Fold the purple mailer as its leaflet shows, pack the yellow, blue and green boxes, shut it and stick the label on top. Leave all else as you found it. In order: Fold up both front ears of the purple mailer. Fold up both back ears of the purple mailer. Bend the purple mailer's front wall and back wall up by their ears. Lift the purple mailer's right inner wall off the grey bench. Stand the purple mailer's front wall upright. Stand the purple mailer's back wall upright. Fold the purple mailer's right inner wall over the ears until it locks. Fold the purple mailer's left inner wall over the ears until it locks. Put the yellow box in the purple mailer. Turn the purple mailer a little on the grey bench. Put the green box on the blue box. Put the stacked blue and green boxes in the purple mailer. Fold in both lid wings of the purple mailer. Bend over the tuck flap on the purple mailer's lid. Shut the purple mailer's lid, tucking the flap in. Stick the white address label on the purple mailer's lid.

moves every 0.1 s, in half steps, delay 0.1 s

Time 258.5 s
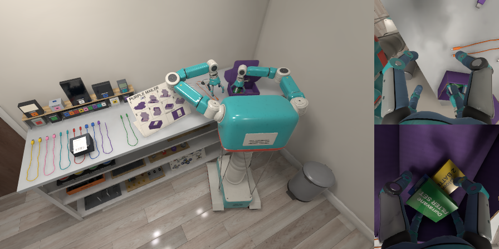C546 R608730573500600500452500412108t500435623i552500623m500556623r449500623e675672546 L555695532525597506417518552094t500554623i553500623m500446623r446500623e476656500

Rr488500498
hold
Ri501500500r497500499
Rr501500500
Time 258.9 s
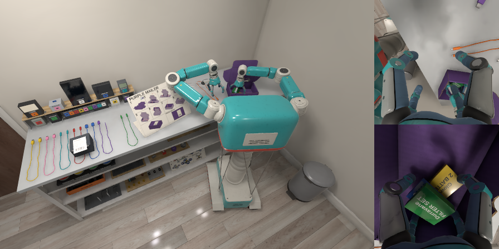C546 R608730573500600500452500412103t500442623i557500623m500558623r433500622e675672546 L555695532525597506417518552094t500554623i553500623m500446623r446500623e476656500

Rr503500500
Rr504500501
Rr506500501
Rr507500501
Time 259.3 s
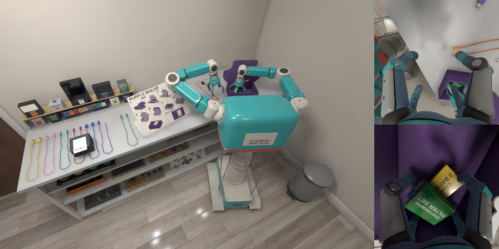C546 R608730573500600500452500412103t500442623i558500623m500558623r435500622e675672546 L555695532525597506417518552094t500554623i553500623m500446623r446500623e476656500

Rr506500501
hold
R502496499
R502484499
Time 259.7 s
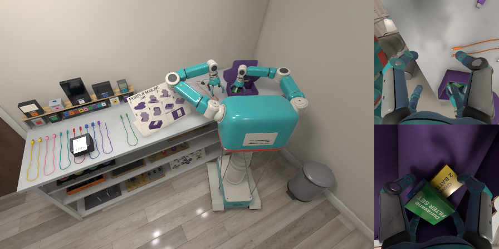C546 R608730573500600500452500412103t500442623i558500623m500558623r441500623e675672546 L555695532525597506417518552094t500554623i553500623m500446623r446500623e476656500

R503470501
R504460503
R504456503
R503466501
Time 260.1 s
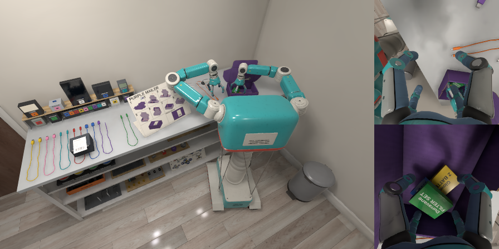C546 R608725573500600500452500412103t500442623i558500623m500558623r442500623e675669545 L555695532525597506417518552094t500554623i553500623m500446623r446500623e476656501

R503480501
hold
hold
hold
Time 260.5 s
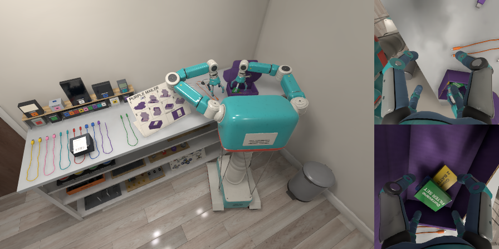C546 R609720574500600500452500412103t500442623i558500623m500558623r442500623e675667545 L555695532525597506417518552094t500554623i553500623m500446623r446500623e476656501

hold
hold
R497498499
hold
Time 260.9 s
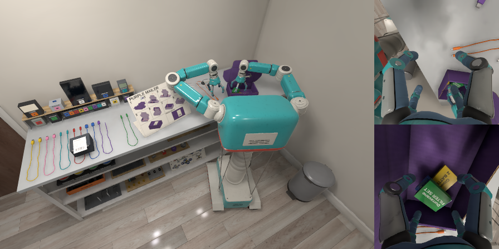C546 R609720574500600500452500412103t500442623i558500623m500558623r442500623e675667545 L555695532525597506417518552094t500554623i553500623m500446623r446500623e476656501

hold
hold
R510478497t500508500i492500500m500491500r509500500 L508490521501504497500t500492500i492500500m500508500r508500500
R521456498t500511500i488500500m500487500r513500500 L517482547502506495500t500489500i488500500m500512500r512500500
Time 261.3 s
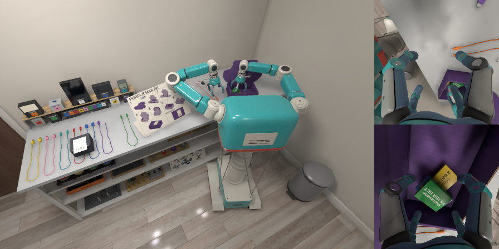C546 R608721574500600500452500412103t500442623i558500623m500558623r442500623e675667545 L555695532525597506417518552094t500554623i553500623m500446623r446500623e476656501

R541438493t500511500i488500500r513500500 L527474571503508492500t500489500m500512500
R560430485501494502500t500507500i488500500m500488500r513500500 L534466590504510491500t500493500i488500500m500512500r512500500
R572434491504480504500t500505500i488500500m500488500r512500500 L538462597504512491500t500496500i488500500m500512500r512500500e551502557
R573444499508466507500t500504500i488500500m500488500r512500500 L538462597504512489500t500494500i488500500m500512500r512500500e557498554
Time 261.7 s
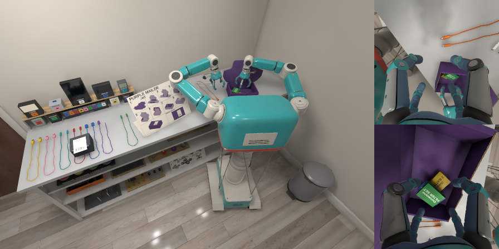C546 R617709573499600500454500411079t500453623i546500623m500545623r455500623e684661543 L560690548530595506421522558071t500543623i542500623m500458623r457500623e483658510

R572450509511454512500t500506500i488500500m500488500r512500500 L537462600505512488500t500488500i488500500m500512500r512500500e560502552
R571454516512446514500t500511500i488500500m500488500r512500500 L537464600506510490500t500488500i487500500m500513500r513500500e568498551
R571458520513442516500t500512500i488500500m500488500r512500500 L537466596504510491500t500488500i494500500m500506500r508500500
R569456521514440515500t500512500i489500500m500490500r507500500 L534470590503508492500t500489500i494500500m500506500r506500500
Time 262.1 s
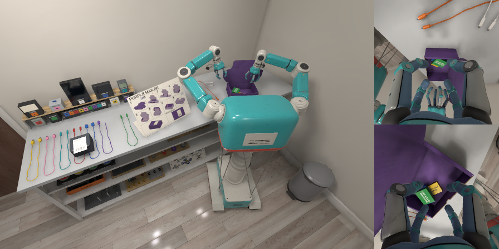C546 R633698575489599506485505401059t500460623i532500623m500532623r469500623e702658539 L569682570538592505429526566047t500532623i528500624m500472624r471500624e497658522

R568458519514440515500t500511500i495500500m500495500r505500500 L533482578502504495500t500495500i496500500m500504500r504500500
R569458521513440516500t500509501r502500500 L533494564t500499499i498500499m500502499r502500499
R570458523514438515500t500508497i486500494m500486494r515500494 L528498551t500495497i490500496m500510496r511500496
R567458522514440515500t500502500i498500500m500498500r502500500 L521500537502500499500t500498500i499500500m500501500r501500500
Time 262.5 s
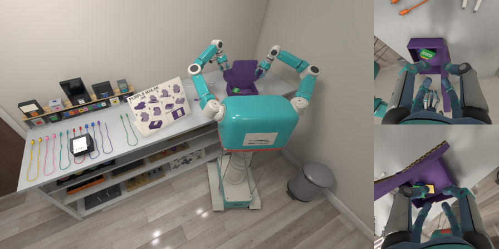C546 R648689580473596508528516405037t500474623i524500623m500524623r476500623e716660532 L577679587542591504433528569033t500524623i523500623m500477623r477500623e515657531

R561460523513444513500t500507497i490500496m500490496r509500496 L513498521
R549466527511450512500t500516493i481500489m500481490r518500490 L505496509
R520478535508466507500t500501500i499500500m500499500r501500500
R491490545504482503500t500505498i492500497m500492497r508500497 L499498498i501500500
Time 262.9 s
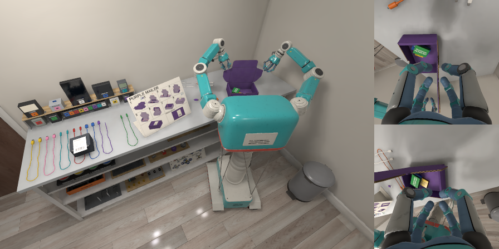C546 R661681586459591503562530427017t500482620i513500619m500513619r487500619e720662530 L580679593542591504433528569029t500522623i521500623m500479623r479500623e522657533

R475496544t500491505i514500507m500514506r486500507
R476500537
R484498522503500501500
R493498508m500506502
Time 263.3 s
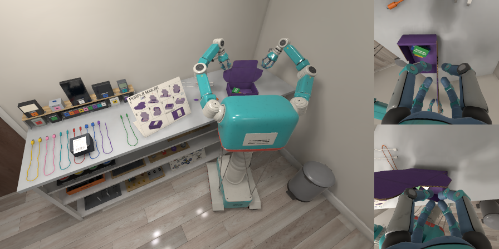C546 R657680595458591501567532433021t500481622i516500621m500516621r484500621e710661536 L580679593542591504433528569030t500522623i522500623m500479623r479500623e522657533

hold
hold
hold
hold
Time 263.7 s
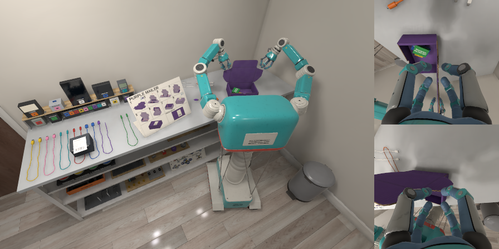C546 R656680596457590502567533433029t500478623i521500623m500521623r478500623e709661536 L580679593542591505433528569030t500522623i522500623m500479623r479500623e522657533

R496506500497500499500 L502506499500498500500
R492516502495500498500 L501516502497498499500
R488524504495498498500 L502524504496498500500
R488528504496498500500 L506528504494496501500
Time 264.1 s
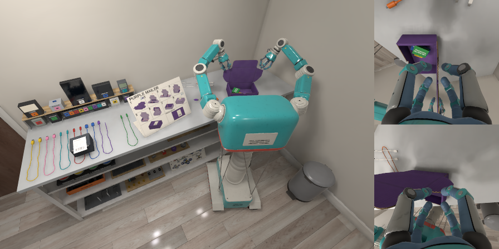C546 R656682597458591500567531432030t500478623i521500623m500521623r478500623e708662537 L580681593542590504433528568030t500522623i522500623m500479623r479500623e522658533

R489528501 L507530501
R490526498497504499500 L508528498497496499500e494510501
R492520497491520500500 L506520499493480499500
R496510496482538500500 L504510498484462499500
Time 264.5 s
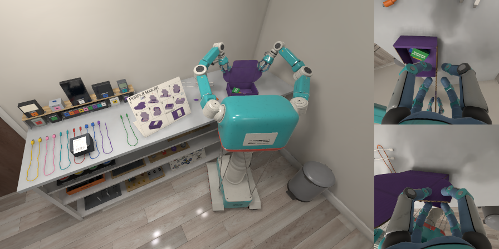C546 R653689598458591497567529431030t500478623i521500623m500521623r478500623e707665538 L581688594542591502431531565030t500522623i522500623m500479623r479500623e522661534

R499502494478556500500 L504504494478444500500
R497498490477570498500 L503498487473432500500
R497496481477576498500 L504496482475426499500
R495496478478576500500 L507496478479424499500e471482488
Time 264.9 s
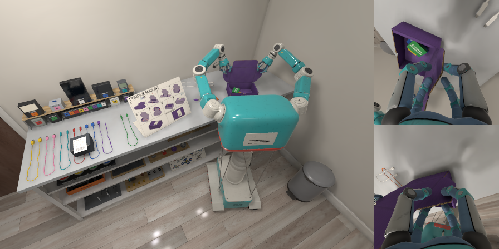C546 R652691597458591500534515407030t500478623i521500623m500521623r478500623e710665537 L582690593542591504412539528030t500522623i522500623m500479623r479500623e520661534

R493496477482570500500 L509496478481428498500
R491496478485564501500 L512496480483434497500t500499500
R488496481486564503500 L514496484485436496500
R485496483485562505500 L514496484487438496500
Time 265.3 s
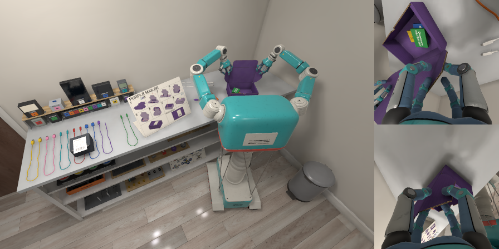C546 R651691592461592508481501402030t500478623i523500624m500521623r479500623e715664534 L584690589539591513413541473031t500523623i522500623m500478623r479500623e515658531

R483498484486562507500e510484488 L516498487487438493500e496480493
R484498486488560508500i498500499 L517498489489440492500t500498499
R488498490492544506500 L513498491492456493500
R493498495493528504500 L509498495494472496500m500500499
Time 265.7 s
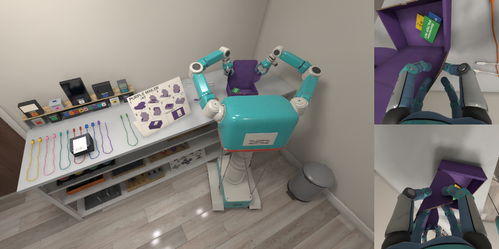C546 R648690589463591517439490421030t500478623i522500623m500521623r479500623e718660531 L587690587535591521437540434031t500522623i522500623m500478623r479500623e514654529

hold
R498496496498504501500 L501498497499496498500
hold
L499496498500500500500m500501500
